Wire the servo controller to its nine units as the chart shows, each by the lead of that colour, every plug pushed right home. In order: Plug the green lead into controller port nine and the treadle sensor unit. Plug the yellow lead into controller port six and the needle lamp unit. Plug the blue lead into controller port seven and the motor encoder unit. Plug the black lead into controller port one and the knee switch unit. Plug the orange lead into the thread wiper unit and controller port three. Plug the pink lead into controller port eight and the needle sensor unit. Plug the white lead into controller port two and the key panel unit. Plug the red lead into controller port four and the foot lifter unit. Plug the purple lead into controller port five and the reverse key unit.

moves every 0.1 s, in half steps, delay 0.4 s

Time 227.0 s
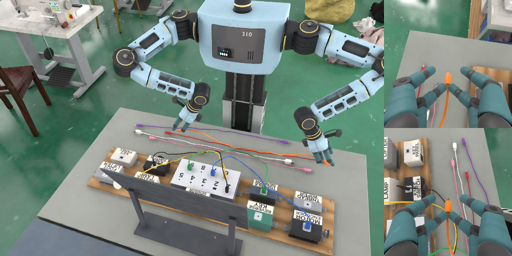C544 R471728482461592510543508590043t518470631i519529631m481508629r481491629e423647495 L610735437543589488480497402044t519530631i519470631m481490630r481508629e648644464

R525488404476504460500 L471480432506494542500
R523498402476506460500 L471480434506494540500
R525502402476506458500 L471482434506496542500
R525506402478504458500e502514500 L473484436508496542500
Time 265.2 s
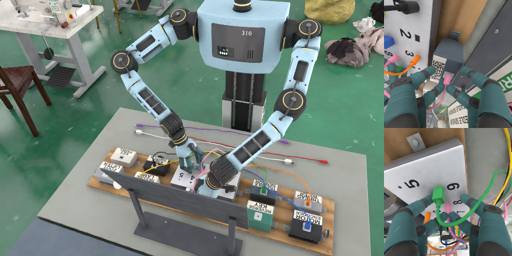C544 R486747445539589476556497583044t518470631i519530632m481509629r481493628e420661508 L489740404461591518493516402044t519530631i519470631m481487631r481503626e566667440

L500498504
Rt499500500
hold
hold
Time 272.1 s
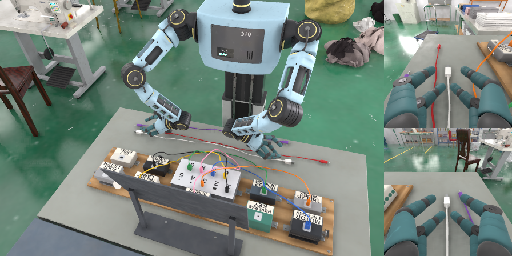C544 R424757516414542529532500595043t518471631i519530632m481512631r481487631e427672504 L573757468586542471468500405044t519530631i519470631m481488631r481512631e567681448

R502510502500500500500
L502506502
hold
Lr500501500
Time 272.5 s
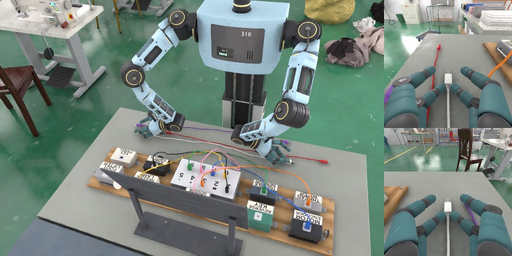C544 R416762518414542528531500595043t518471631i519530632m481512631r481487631e426673508 L581762465587542474471500404044t519530631i519470631m481488631r481512631e572682448

Lm500499500
Lr500501499
hold
R502500500 Lm500498501
Lr500501500
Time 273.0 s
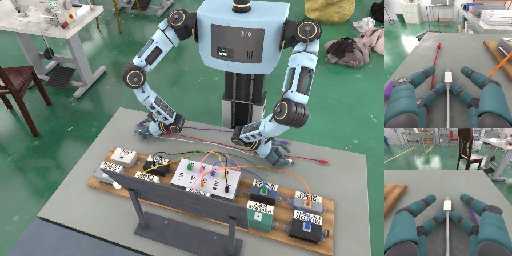C544 R416764518414542528531500595043t518471631i519530632m481512631r481487631e426674508 L581764465587542474471500404044t519530631i519470631m481488631r481513630e572682448

Lm500497502r500501501
Lr500500501
Lm500496502
Rr500500501 Lr500499501
Lm500496501
Lr500498500
R502500502 Lm500496500
hold
R500502502 Lm500496499r500499499
Rr500500499
hold
Rr500499499 Lm500504501r500501500
Rm500500501 Lm500507501
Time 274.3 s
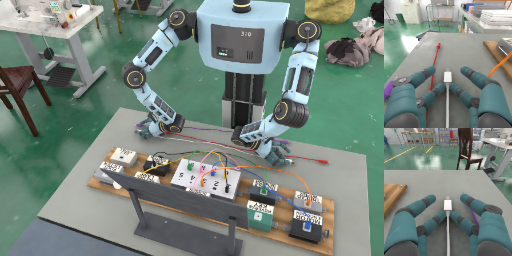C544 R416764518414542528531500595043t518471631i519530632m481512631r481488632e427674508 L581764465587542474471500404044t519530631i519470631m481486631r481512631e572682448

Lm500507501
Rm500501502r500500501 Lm500517493r500484493
Rm500502502
Rm500504502r500501502 Lm500514493
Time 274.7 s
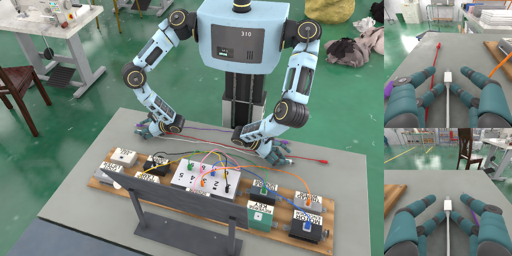C544 R416764518414542528531500595043t518471631i519530632m481512630r481487630e427674508 L581764465587542474471500404044t519530631i519470631m481486631r481513631e572682448

Rm500505501r500501501 Lm500512494
hold
hold
Rm500499499r500499499 Lm499512495r500489495
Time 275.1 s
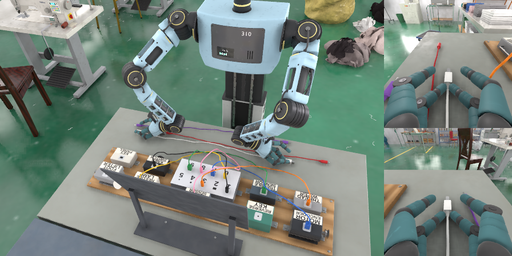C544 R416764518414542528531500595043t518471631i519530632m481512632r481488632e427674508 L581764465587542474471501404044t519530631i519470631m481491630r481509629e572682448

Rm500498498r500498498 Lm499512495
Lm499512495
Rm500497498r500498499 Lm499512495
R502500500m500498499
Rm500498501r500500502
Rm500501502r500501502
Rm500503503r500504502
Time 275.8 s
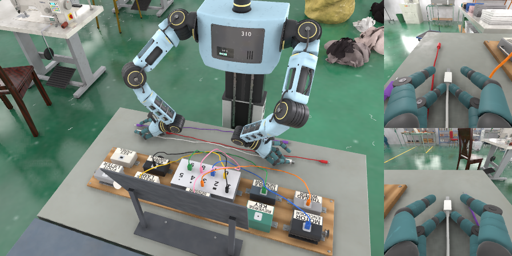C544 R416764518414542528531500595043t518471631i519530632m481512630r481487630e427674508 L581764465587542474471500404044t519530631i519470631m481490630r481509629e572682448

Rm500484493r500516493
Rm500483492
hold
Rm499486493r500511494
Rm499487493
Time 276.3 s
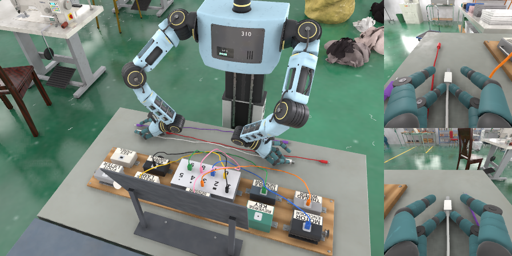C544 R416764518414542528531500595043t518471631i519530632m481512631r481488631e427674508 L581764465587542474471500404044t519530631i519470631m481490630r481509629e572682448

Rm499487493
Rm499487494
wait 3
R514484496498500496500 L486482504500500504500
R526466490496500490500 L470462506502500508500
R528452486494500480500 L452440500506500518500
R522450482490502470500e450436531 L442430491510500528500
R510452478488502464500e441430557 L436428475512500536500
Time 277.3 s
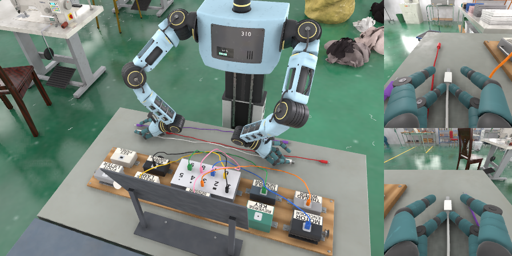C544 R416764518414542528531500595043t518471631i519530632m481509630r481491630e426674508 L581764465587542474471500404044t519530631i519470631m481490630r481509629e572682448

R498456474488502462500e441430579 L436432465514500540500
R486460470486502462500e449434595 L438436455514500540500
R480462466486502462500e459438604 L440438451516500540500
R476462464486500462500e471444608 L440438451516500540500
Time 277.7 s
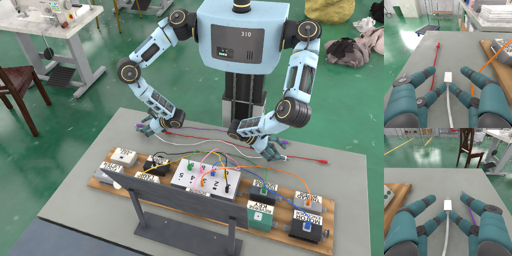C544 R420757515421555526531500595043t518471631i519530632m481509630r481491630e418663513 L572754464581554476471501404044t519530631i519470631m481491630r481509629e573672441

R474464462486500462500e481450606 L440440451514500540500
R472464462486500462500e491458600 L440442451514500540500
R470464462486500462500 L441442449514500540500
R470466462486500462500 L441442449514500542500
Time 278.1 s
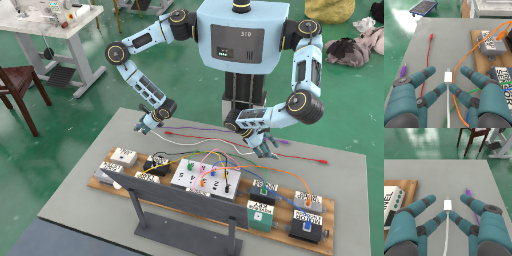C544 R419751510434572523532499595043t518471631i519530632m481509630r481491630e412655525 L562745458567571481470502404044t519530631i519470631m481491630r481509629e578662434

R472466462484502462500 L440444451514500542500
R474468462484502462500 L438446451514498542500
R472472460484502462500 L438448451514500542500
R472476458486500462500 L435456449514500542500
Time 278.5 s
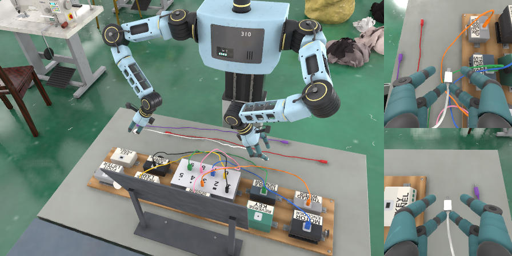C544 R414745503453587517532499595043t518471631i519530632m481509630r481491630e409647543 L550735449548587488470503405044t519530631i519470631m481491630r481509629e587651430

R470480456486500462500 L433468447514500542500
R470484454486500460500 L429480443514500542500
R470488452486502460500 L425492443514500542500
R471490450484502462500 L423498443514500542500
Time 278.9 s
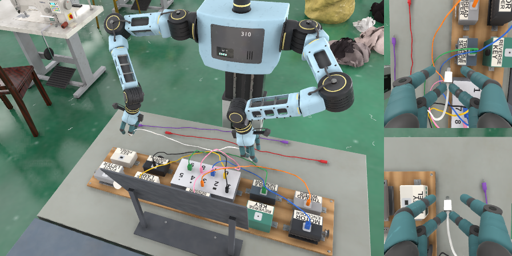C544 R409740496475596510533499594043t518471631i519530632m481509630r481491630e411642553 L539725441524597496469504405044t519530631i519470631m481491630r481509629e596645430

R470492452484502462500 L423504443514498542500
R472494452486502462500 L429512447514498542500
R472496454486500462500 L438528455514498542500
R474504454486500462500 L458562470512500538500
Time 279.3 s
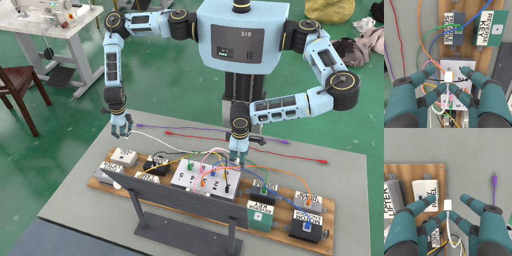C544 R404737487502600501533498594043t518471631i519530632m481509630r481491630e410642551 L523721430497600506468505405044t519530631i519470631m481491630r481509629e599647430

R476512456486502464500 L478590484508500532500
R482522464488502474500 L494590494504498522500
R488530476492502484500 L502572500502498512500
R496524488 L504544504
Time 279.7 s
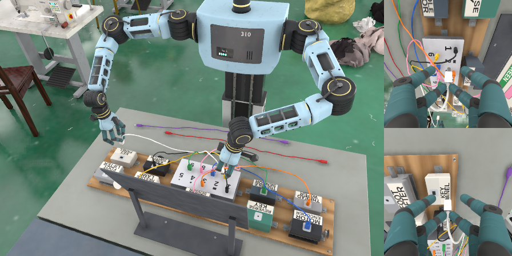C544 R399737478525597494533498594043t518471631i519530632m481509630r481491630e409644542 L510723421473595515467506406044t519530631i519470631m481491630r481509629e597654431

hold
hold
hold
hold
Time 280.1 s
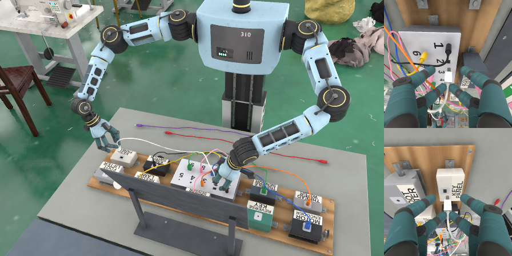C544 R396741472540591488533498594043t518471631i519530632m481509630r481491630e410649532 L507737420462591518467505406045t519530631i519469631m481491630r481509629e597662434

hold
hold
R502496502
L504500502
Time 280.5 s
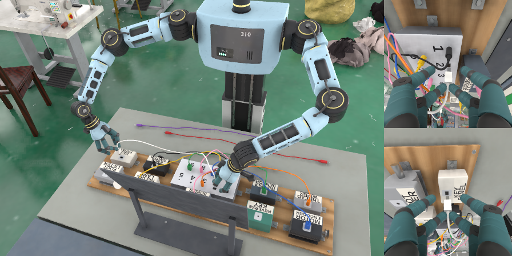C544 R396742472540591487534498594043t518471631i519530632m481509630r481491630e410649532 L507739420461590518467505406045t519530631i519469631m481491630r481509629e597662434

hold
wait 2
R504512500498500494500 L504512502504496508500
R506526498496502488500 L504522502506492514500
R506528498 L504526502506492512500
